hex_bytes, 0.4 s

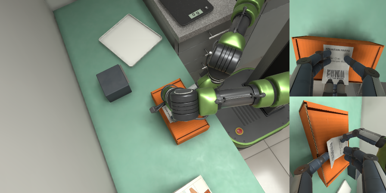R 62 756 293, -64 71 -30, -64 -71 -29, 34, tips 0 -28 145, 12 23 147, -12 24 147. L 3 775 268, -1 100 -1, -42 0 91, 31, tips 0 24 145, 12 -24 146, -12 -24 146. Base. Camera 1656, -12 91 39, 99 13 0

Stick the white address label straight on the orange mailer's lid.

8008008008008008009D38007F2809800800800800800800800800800800800800BE8800800800800800800800800800800800800
